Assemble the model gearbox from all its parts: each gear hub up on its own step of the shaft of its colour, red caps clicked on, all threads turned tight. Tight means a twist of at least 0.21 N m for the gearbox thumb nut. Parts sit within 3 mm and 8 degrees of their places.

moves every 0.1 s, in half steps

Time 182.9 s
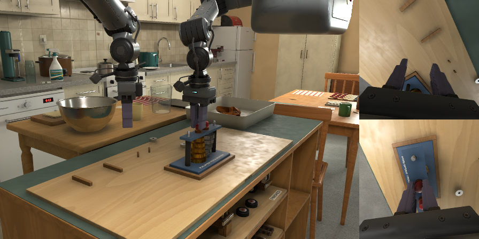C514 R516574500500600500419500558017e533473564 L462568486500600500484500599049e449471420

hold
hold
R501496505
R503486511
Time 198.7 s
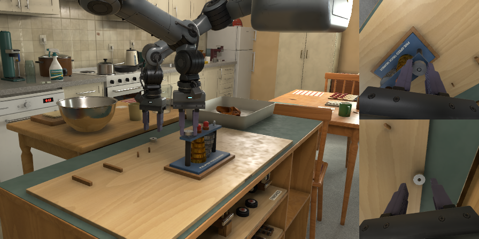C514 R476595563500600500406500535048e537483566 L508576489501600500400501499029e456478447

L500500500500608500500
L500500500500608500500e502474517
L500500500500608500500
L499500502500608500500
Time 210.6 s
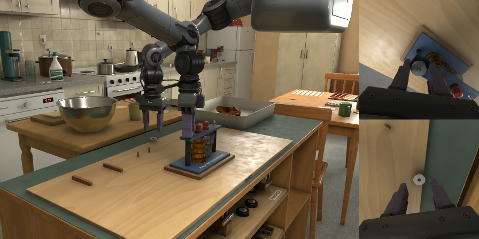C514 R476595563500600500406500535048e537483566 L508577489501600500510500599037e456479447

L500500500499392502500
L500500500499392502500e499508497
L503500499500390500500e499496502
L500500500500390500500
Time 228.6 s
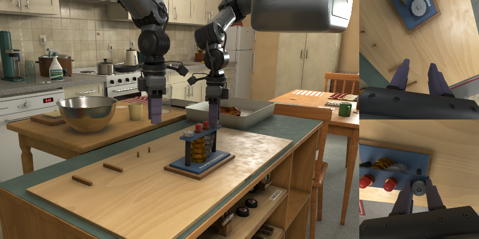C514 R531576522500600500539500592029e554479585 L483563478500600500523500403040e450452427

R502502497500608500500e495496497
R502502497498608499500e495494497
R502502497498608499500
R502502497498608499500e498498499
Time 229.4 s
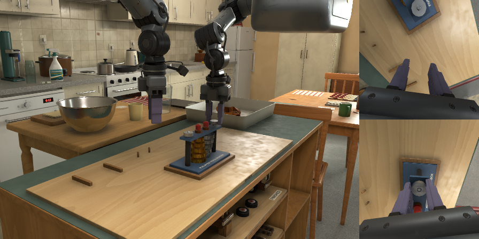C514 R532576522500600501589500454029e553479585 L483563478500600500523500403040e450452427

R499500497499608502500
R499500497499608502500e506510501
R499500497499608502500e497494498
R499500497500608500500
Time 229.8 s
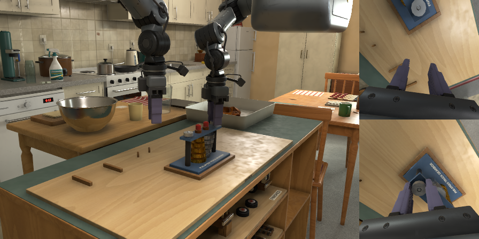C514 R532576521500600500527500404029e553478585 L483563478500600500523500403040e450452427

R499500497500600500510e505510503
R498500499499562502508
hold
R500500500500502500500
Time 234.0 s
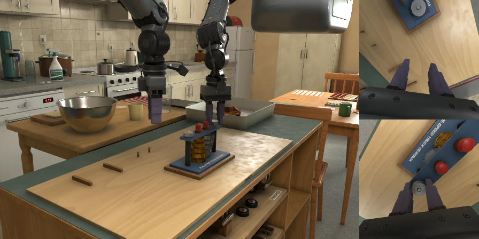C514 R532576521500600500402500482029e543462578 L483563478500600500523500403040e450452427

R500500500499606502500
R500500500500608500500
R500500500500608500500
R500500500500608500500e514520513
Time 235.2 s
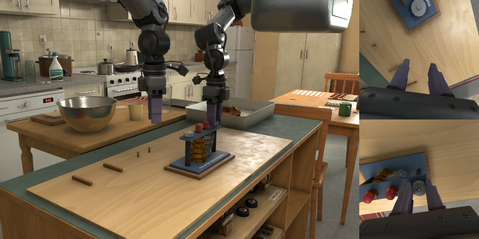C514 R531577522500600500567500574029e553478585 L483563478500600500523500403040e450452427

R502500497500608500500
R502500497500608500500e497496501
R502500497500608500500e494490499
R501500498500608500500
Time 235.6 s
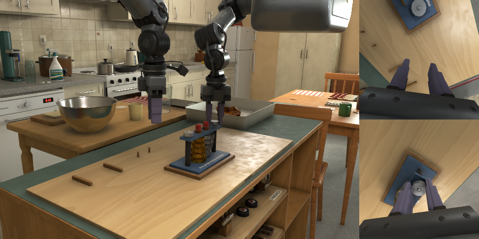C514 R532577522500600501600500501029e553478585 L483563478500600500523500403040e450452427

R501500498500608500500e502504501
R499500497500608500500e494492499
R499500497499608502500
R499500497499608502500e502500501
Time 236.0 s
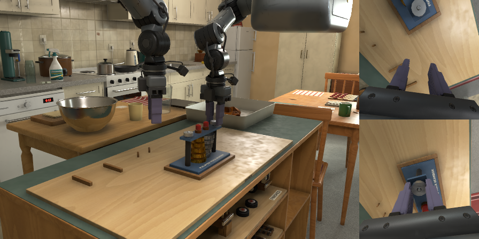C514 R532577522500600501575500434029e553479585 L483563478500600500523500403040e450452427

R499500497499608502500e496490500
R499500497500608500500
R499500497500600500510
R499500497499562502508
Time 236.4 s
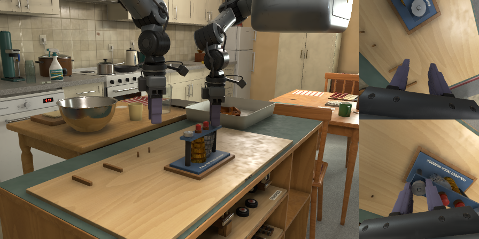C514 R532577521500600500495500400029e554480585 L483563478500600500523500403040e450452427

hold
hold
R498500499500500500500
R500500500
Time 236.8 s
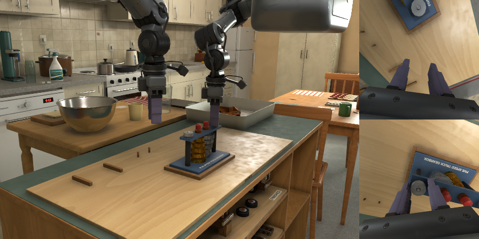C514 R532577521500600500485500401037e554481585 L483563478500600500523500403040e450452427

R502500501500492500500e497492501
R502500501500454500500e494486499
R500500500500412500500
R500500500500394500500
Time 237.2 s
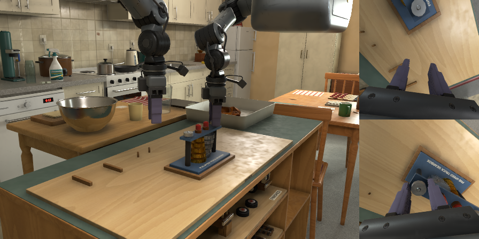C514 R532577521500600500520500402037e553479585 L483563478500600500523500403040e450452427

R500500500500392500500e487476495
R497500501500390500500
R497500501500390500500
R502500501501392498500e485476494
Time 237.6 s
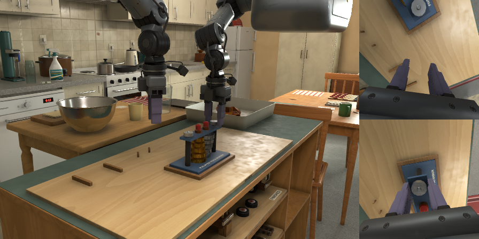C514 R531577521500600500586500449037e551474584 L483563478500600500523500403040e450452427

R501498498500392500500
R500498500500392500500
R502500501500390500500e486472492
R500500500500390500500
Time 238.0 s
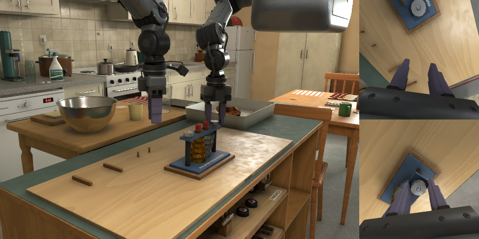C514 R532577521500600500595500530037e548468582 L483563478500600500523500403040e450452427

R500500500500392500500
R500500500500392500500 L500500500
R498500499500392500500e483472485
R500500500500390500500
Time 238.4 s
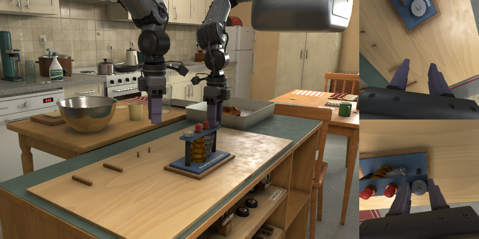C514 R532577521500600500542500591037e544463579 L483563478500600500523500403040e450452427

R500500500500390500500e497494498
R502500501500392500500
R500500500500392500500e502502504
R497498501500392500500e502504504 Le501496503
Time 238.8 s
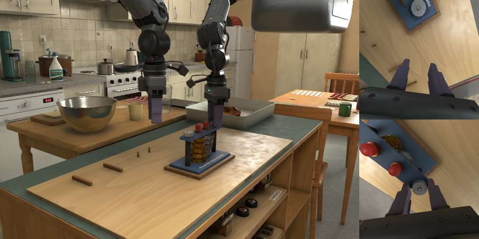C514 R532577521500600500471500596037e544462579 L483563478500600500523500403040e450452427

R500500500500390500500
R503500499500390500500e501500503
R499498502500392500500
R500502500500392500500e495494497
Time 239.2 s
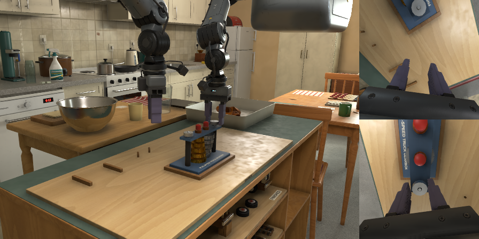C514 R532577521500600500406500533037e544461579 L483563478500600500523500403040e450452427

R500500500500390500500e502506501 Le500504500
R500500500500390500500
R500500500500398500479
R500500500500436500500
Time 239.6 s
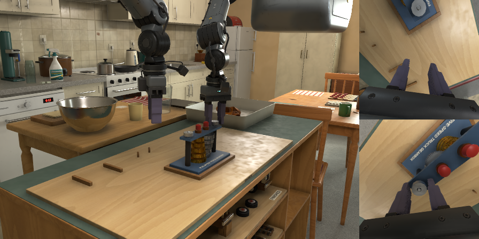C514 R532577521500600500411500454037e543460578 L483563478500600500523500403040e450452427

R500500500500476500500
hold
hold
R500500500500500500500
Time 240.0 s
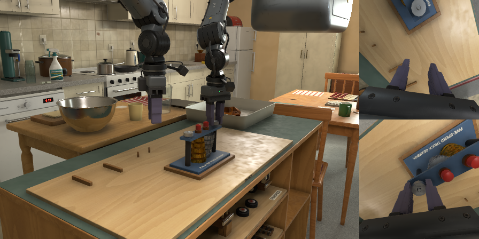C514 R532577521500600500417500444028e542459577 L483563478500600500523500403040e450452427

hold
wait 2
R500500500500544500500
R500500500500586500500
R500500500500600500500
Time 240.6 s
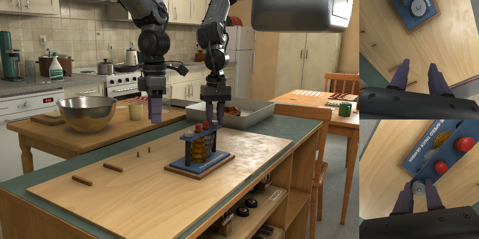C514 R532577521500600500401500483027e544462579 L483563478500600500523500403040e450452427

R500500500500600500500
R500500500500602500500
R500500500500602500500
R500500500500602500500e509516508
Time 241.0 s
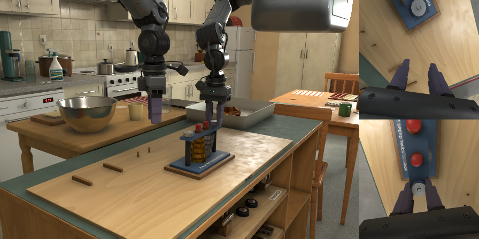C514 R531577521500600500413500549027e547468582 L483563478500600500523500403040e450452427

R502500501500602500500
R503500499500602500500
R503500499500602500500
R503500499500602500500
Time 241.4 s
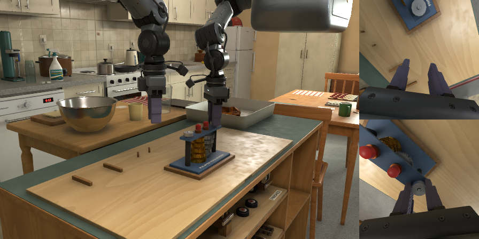C514 R531577521500600500482500598027e550472583 L483563478500600500523500403040e450452427

R503500499500600500500
R503500499500600500500e508516502
R501500498500602500500
R501500498500602500500
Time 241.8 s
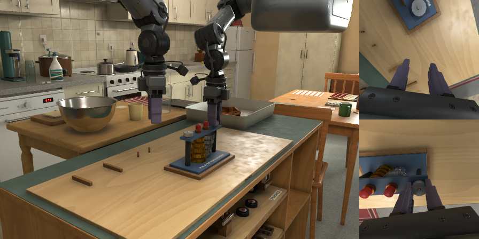C514 R531577522500600500557500582027e552476584 L483563478500600500523500403040e450452427

R501500498500602500500
R502500497500602500500e508516502
R502500497500602500500e493492496
R502500497500602500500
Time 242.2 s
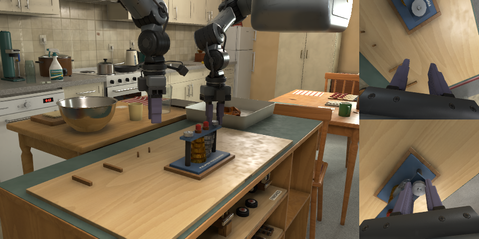C514 R532577522500600500598500519027e553479585 L483563478500600500523500403040e450452427

R502500497500602500500e503508499
R500500496500600500500e497498498
R499500497500600500500e492488498
R499500497500602500500
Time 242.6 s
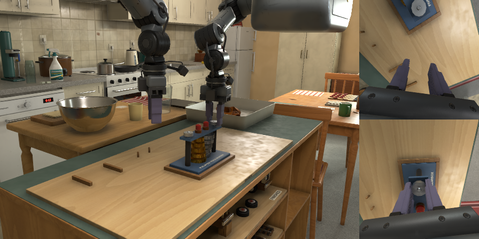C514 R532577522500600500588500453027e553478585 L483563478500600500523500403040e450452427

R499500497500602500500e503508499
R499500497500602500500e495494497
R499500497500602500500
R499500497502602501500e501512498
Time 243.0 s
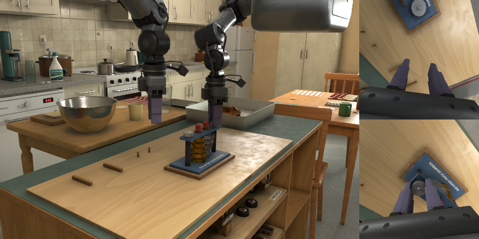C514 R532577521500600500529500404027e554479585 L483563478500600500523500403040e450452427

R499500497502594501510
R498500499500558500500
R498500499500522500500
hold
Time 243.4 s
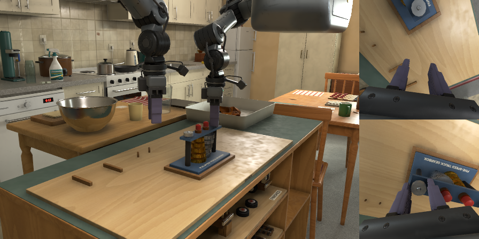C514 R531577521500600500483500401037e555481585 L483563478500600500523500403040e450452427

hold
hold
R502500501500490500500
R500500500500452500500e494488499
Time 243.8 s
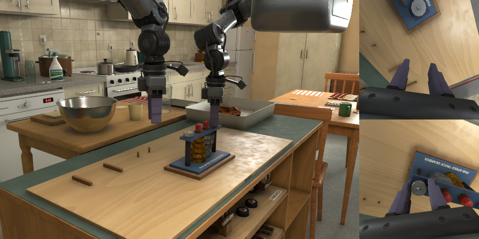C514 R532577521500600500486500401037e555481585 L483563478500600500523500403040e450452427

R500500500500412500500
R500500500500396500500
R500500500500392500500e487478495
R498500499500390500500
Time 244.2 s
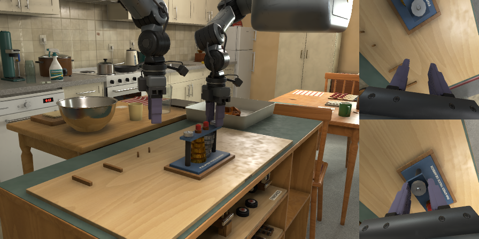C514 R532577521500600500565500424037e552477585 L483563478500600500523500403040e450452427

R500500500500392500500e487476495
R503500499500392500500
R500498500500390500500
R500500500500390500500e486476492
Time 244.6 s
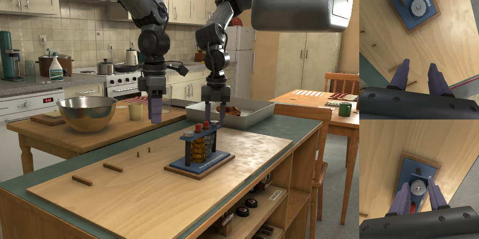C514 R532577521500600500600500498037e550473583 L483563478500600500523500403040e450452427

R497500501500392500500
R499500502500392500500
R500500500500392500500e485474486
R500500500500392500500
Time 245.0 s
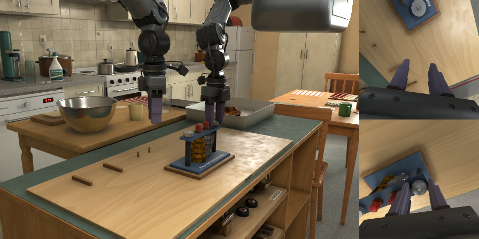C514 R532577521500600500576500565037e546467581 L483563478500600500523500403040e450452427

R500500500500390500500
R502500501500392500500
R501498498500392500500e492486493
R500498500500390500500e498494496 Le500502500
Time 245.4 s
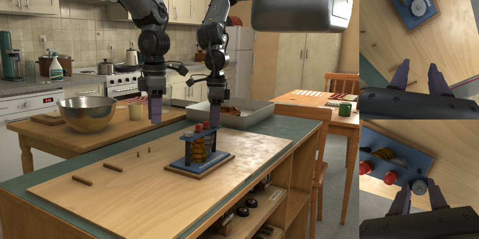C514 R532577521500600500493500600037e544463579 L483563478500600500523500403040e450452427

R500500500500390500500
R500500500500392500500e500502500 Le500502500
R500500500500392500500
R502500501500390500500e502502501 Le500502500
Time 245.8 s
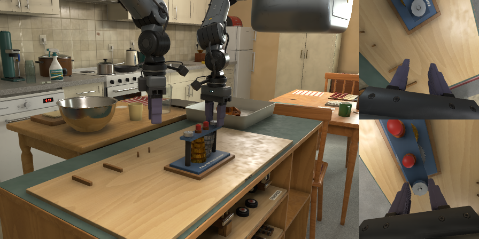C514 R532577521500600500428500569037e544462579 L483563478500600500523500403040e450452427

R499500502500390500500e503504502 Le500502500
R500502500501392498500
R500500500500392500500e500502500 Le500502500
R498498499500392500500
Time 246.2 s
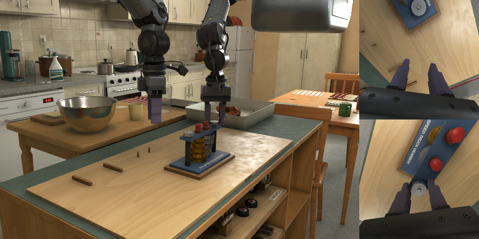C514 R532577521500600500402500483037e543462579 L483563478500600500523500403040e449453427

R502500501500398500479
R498500499500434500500
R500500500500476500500
hold
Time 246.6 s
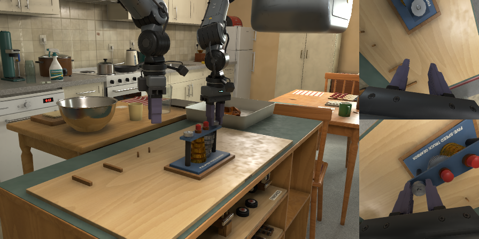C514 R532577521500600500416500445028e542460577 L483563478500600500523500403040e450453427

R500500500500500500500
hold
hold
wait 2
R500500500500544500500
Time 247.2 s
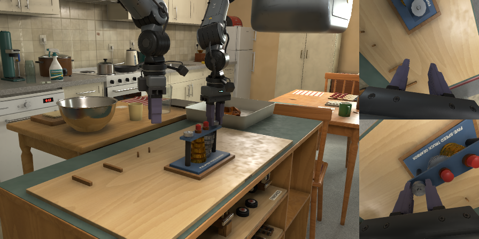C514 R532577521500600500414500449027e542460577 L483563478500600500523500403040e449453427

R500500500500586500500
R500500500500600500500
R500500500500600500500
R500500500500600500500
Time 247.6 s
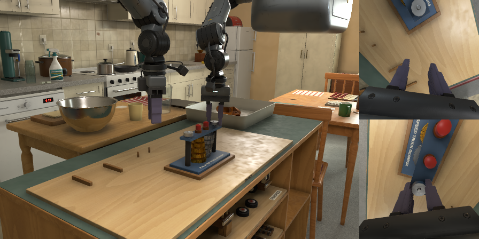C514 R532577521500600500401500513027e545465580 L483563478500600500523500403040e450453427

R502500501500602500500
R502500501500602500500
R502500501500602500500
R502500501500602500500e510516506
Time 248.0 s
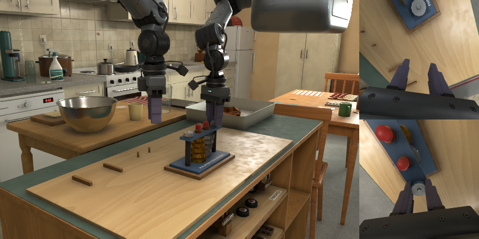C514 R531577521500600500447500585027e548471583 L483563478500600500523500403040e449453427

R503500499500600500500
R503500499500600500500
R503500499500602500500
R503500499500602500500
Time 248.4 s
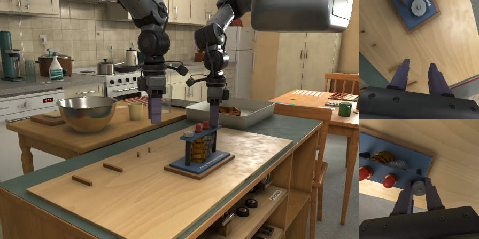C514 R531577521500600500522500598027e551475584 L483563478500600500523500403040e449453427

R503500499500602500500
R504500498500602500500e508516502
R502500497500600500500
R502500497500600500500e503508499
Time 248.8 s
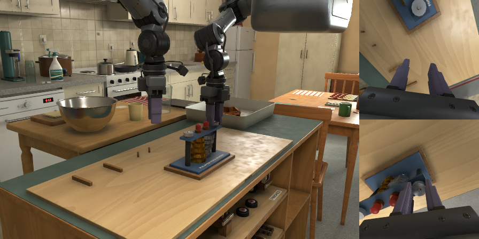C514 R531577522500600500584500554027e554479585 L483563478500600500523500403040e449453427

R502500497500602500500e495494497
R502500497500602500500
R502500497500600500500e503510499
R500500496500600500500e491492495
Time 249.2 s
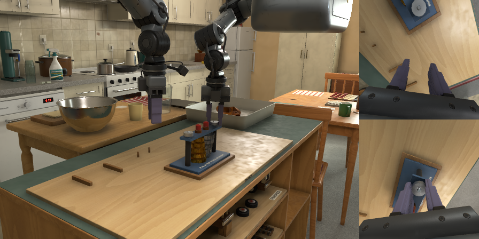C514 R532577522500600500598500480027e554480585 L483563478500600500523500403040e449453427

R500500496500602500500e491492495
R500500496500602500500
R499500497500602500500e498500499
R499500497500602500500e491490495
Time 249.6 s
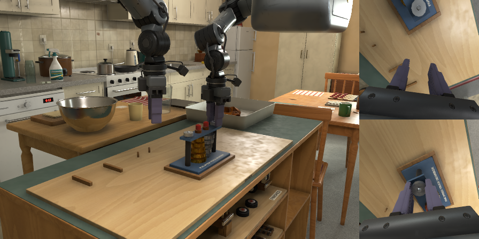C514 R532577522500600500555500417027e554480585 L483563478500600500523500403040e449453427

R499500497500600500500
R499500497500600500500
R499500497500594500510e506514501
R498500499500558500500
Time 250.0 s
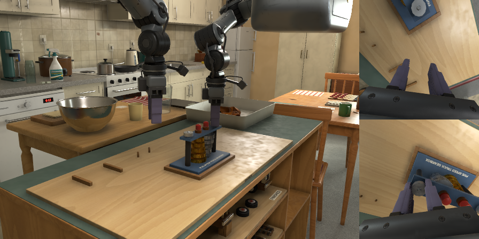C514 R532577521500600500488500401027e555482585 L483563478500600500523500403040e449453427

R498500499500520500500
hold
R500500500500492500500
R500500500500456500500
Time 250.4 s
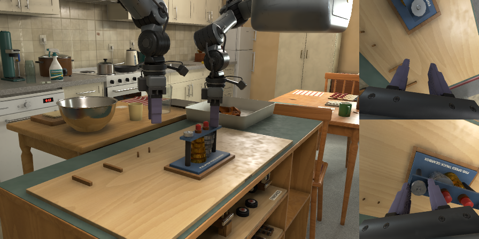C514 R532577521500600500486500401037e555482585 L483563478500600500523500403040e449453427

R500500500500420500500
R500500500500404500500e489480498
R500500500500398500500
R500500500500398500500
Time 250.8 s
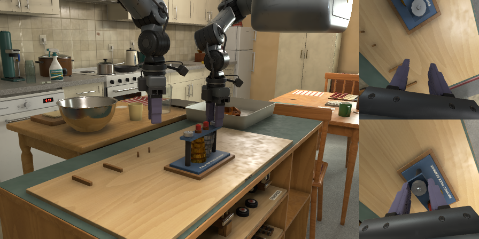C514 R532577521500600500561500420037e553478585 L483563478500600500523500403040e449453427

R500500500500400500500e489478496
R500500500500400500500
R500500500500398500500
R500500500500398500500e487476495
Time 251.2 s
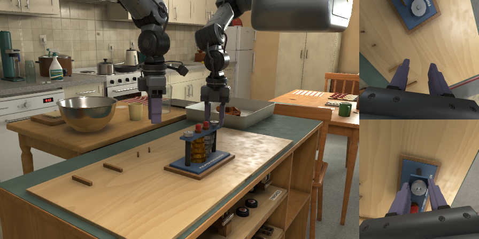C514 R532577521500600500597500476037e550474584 L483563478500600500523500403040e449453427

R500500500500400500500
R500498500500400500500
R500498500500400500500
R500500500500400500500e486474492
